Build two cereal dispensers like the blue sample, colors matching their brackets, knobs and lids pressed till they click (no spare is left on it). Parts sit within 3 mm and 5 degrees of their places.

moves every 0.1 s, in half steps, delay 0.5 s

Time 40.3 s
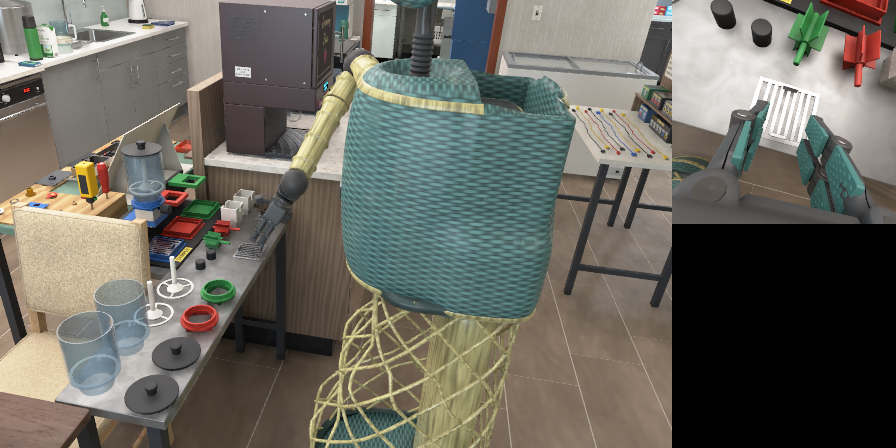C528 R446724645451587508516500599044e524598719

R501514502
Re537532506
hold
R502500499500500500493
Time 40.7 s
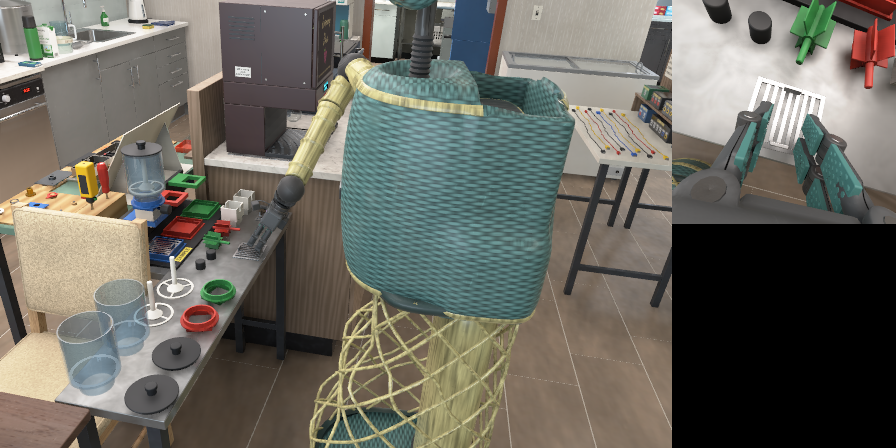C528 R443730645451587508516500599036e520601718

R499498498
hold
hold
R502500499500500500471
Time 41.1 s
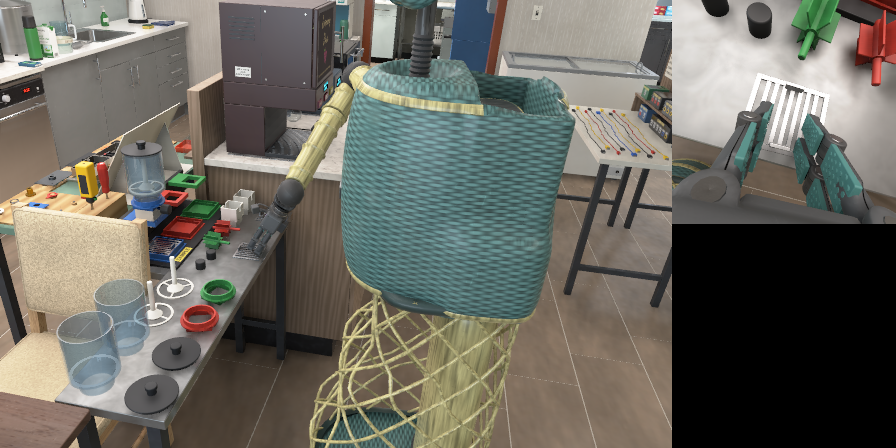C528 R443733645452587508516500599036e524608719

hold
hold
hold
hold
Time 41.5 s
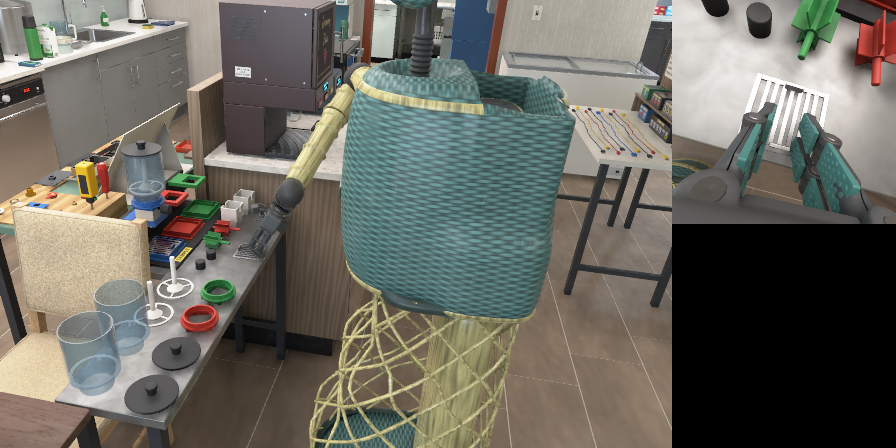C528 R443733645451587508516500599029e526609719

hold
R498474501
R495448503
R479430511501500502500
R456426523504500503500
R425436537505502504500
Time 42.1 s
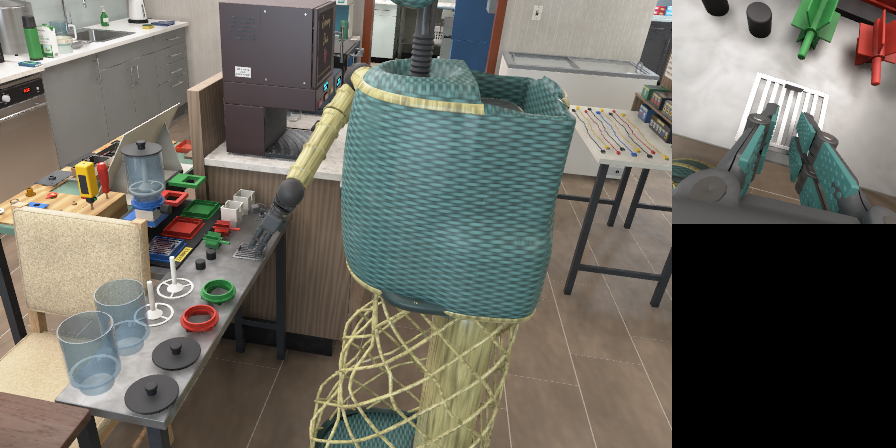C528 R443733645451587508516500599023e526609719

R403452548505502504500
R393470554505502504500
R390482557503504505500e445486495
R388494558504504507500e435488488
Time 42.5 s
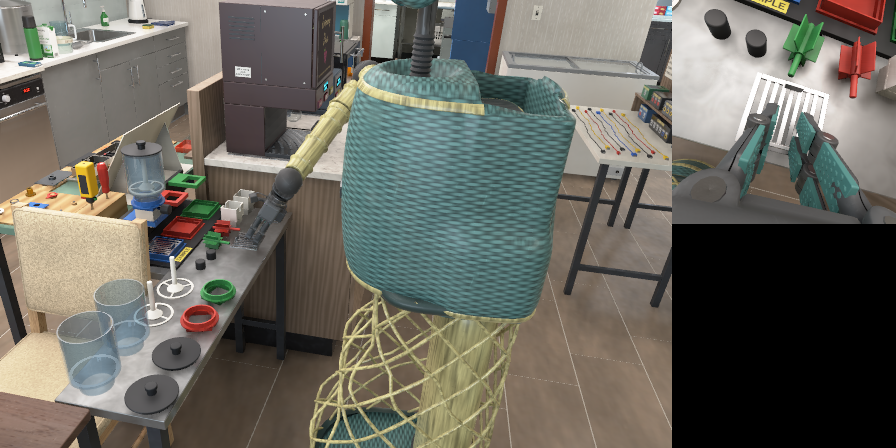C528 R440721647451587508516500599023e532607720

R389504555505502506500e427488486
R390516548505502504500
R399526539505502504500
R417526527
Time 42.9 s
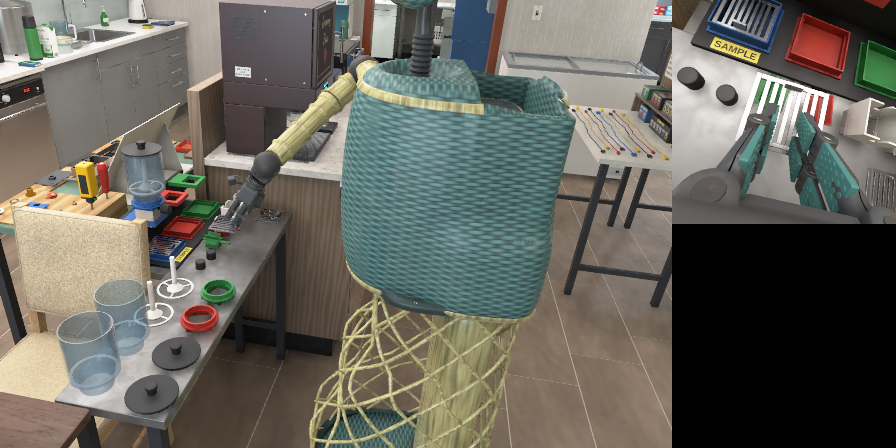C528 R419712657449585511517498599023e529603720

R440520515
R469510505
R491504500
hold
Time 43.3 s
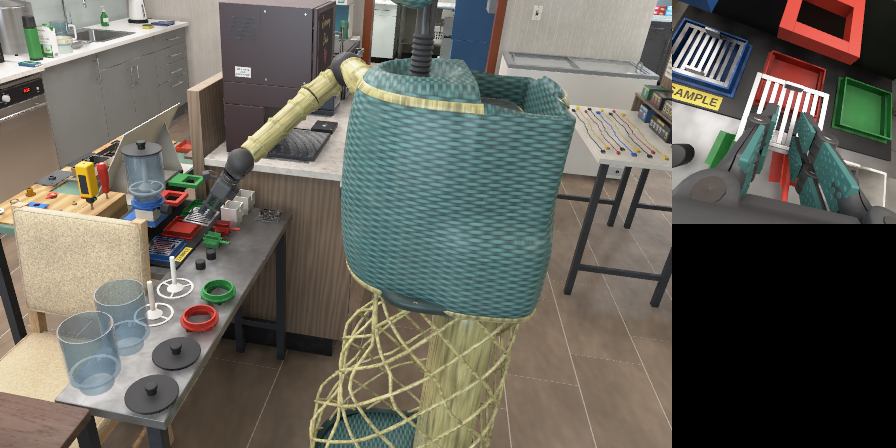C528 R395714669446583514519496598023e513600717

hold
R486510503
R472520508
R474520507
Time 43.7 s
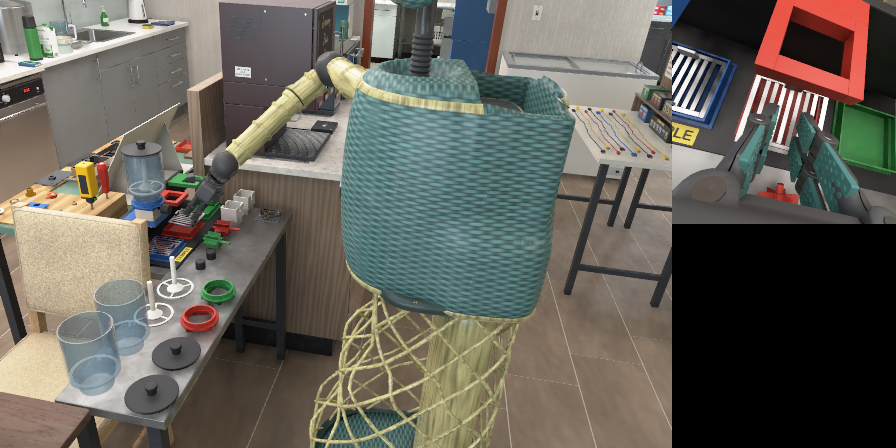C528 R384718672445582515520495598023e501600713

R489514506
R499512503
R502512499
R501508493
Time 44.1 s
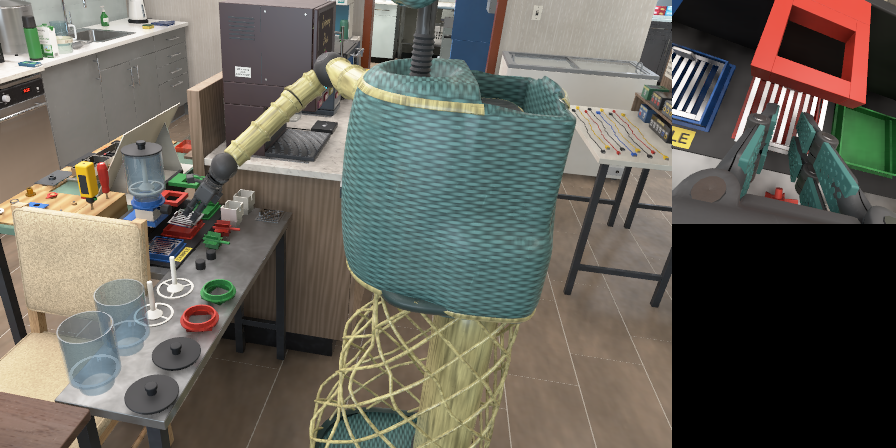C528 R383719672445582515519495598023e499600712

R502504490
R503504494499500498500
R502506499495500496500
R498504501495500494500
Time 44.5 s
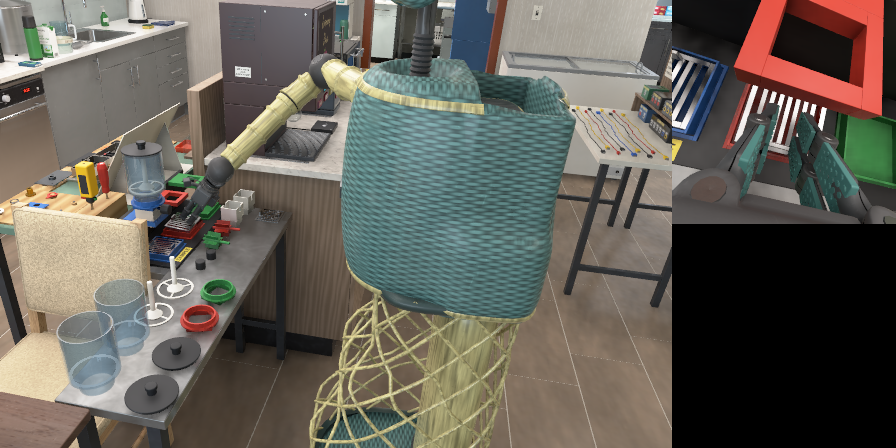C528 R380723674445582515520495598023e495602711

R498502501495500494500
R498502501495500494500
R499504503494500492500
hold
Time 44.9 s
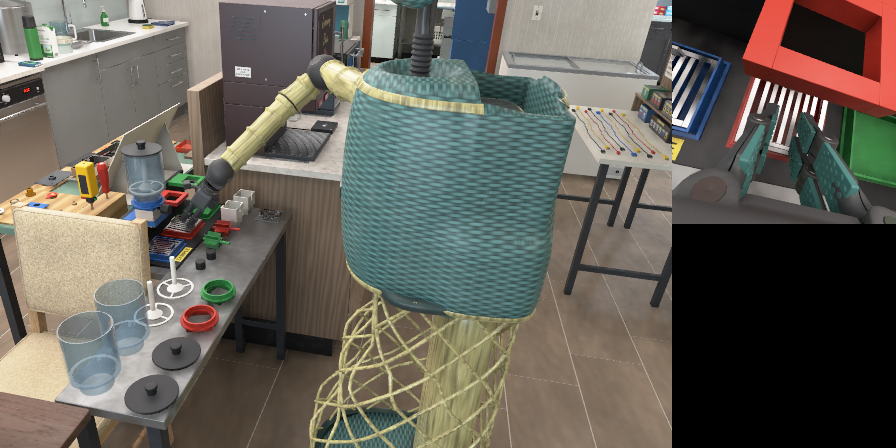C528 R380724673446583515519495598023e494602710

hold
hold
R497500499
R496500500
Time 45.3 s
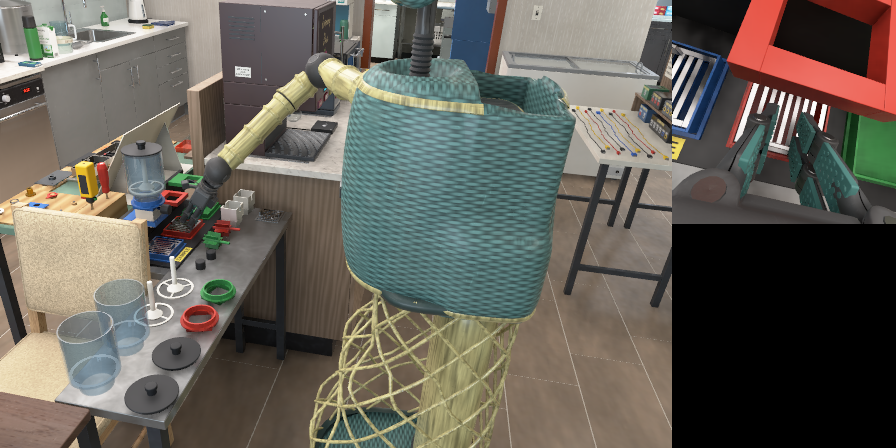C528 R380726673450586510519499598023e493601709

hold
R500500500500500500510
hold
hold
hold
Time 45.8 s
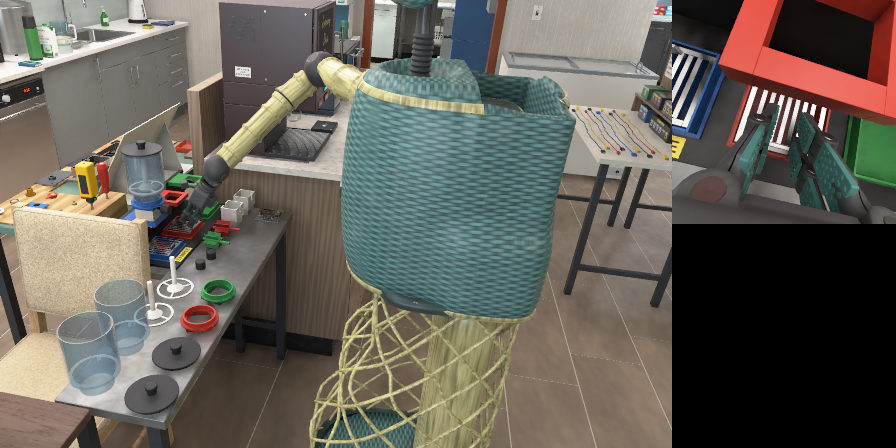C528 R379726673451587509519500598023e492600709

hold
hold
R512486496
R529470494
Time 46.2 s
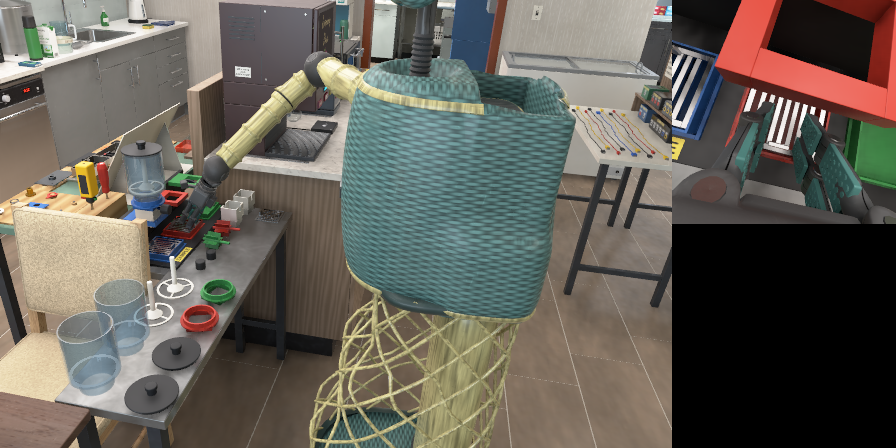C528 R379726674451587509519500598033e491600709

R554456492
R577452496500500500505
R595452509
R605456524500500500509
R609466536
R610480542
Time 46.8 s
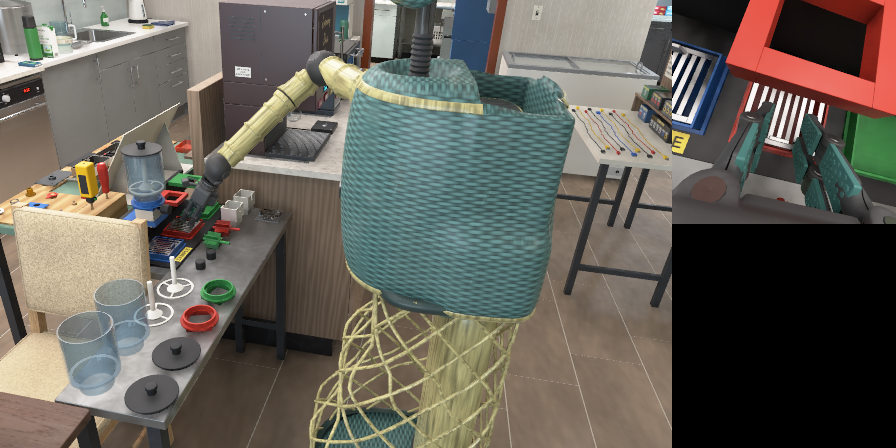C528 R382723673451587509519500598033e495599710

R612498546
R613514547
R609524549
R607530550e641548481
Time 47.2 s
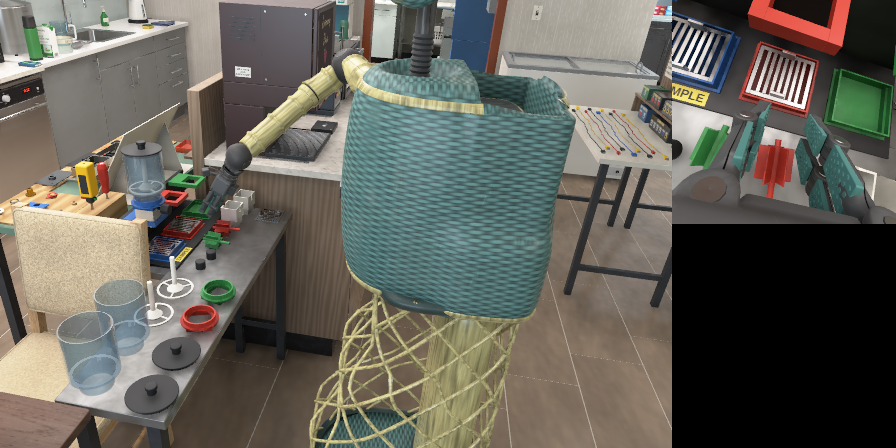C528 R401713675451587509519500598042e519598718

R605526558
R599518566
R587510572
R573508570
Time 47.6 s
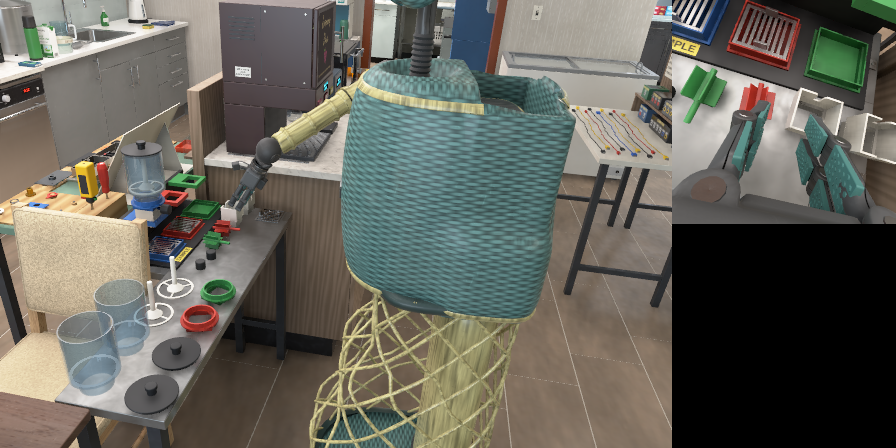C528 R425712685451587509519500598042e553608721

R547512561
R521518550
R496522531
R481524516
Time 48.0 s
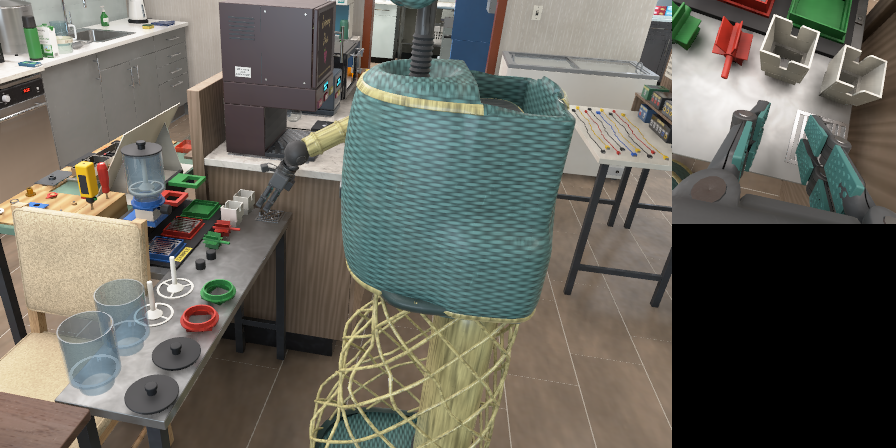C528 R445717696451587509519500598042e583617715

R483516507
R492504502502498499500
R498498496
R500496496500500500500
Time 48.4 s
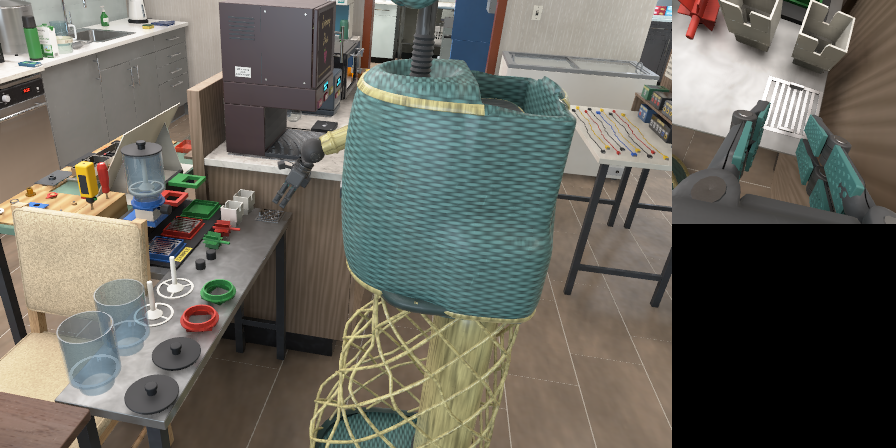C528 R458720710451587509519500598042e595618711

hold
hold
hold
hold
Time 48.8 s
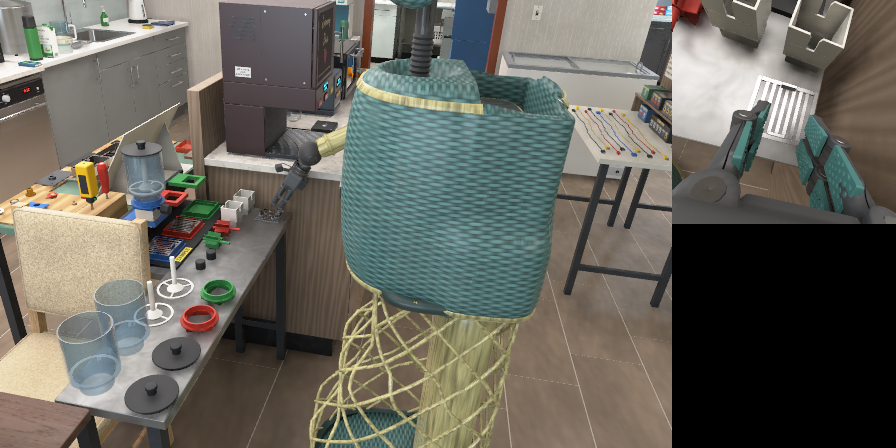C528 R455724714451587509519500598042e591618712

R500500496
R499500494
hold
hold
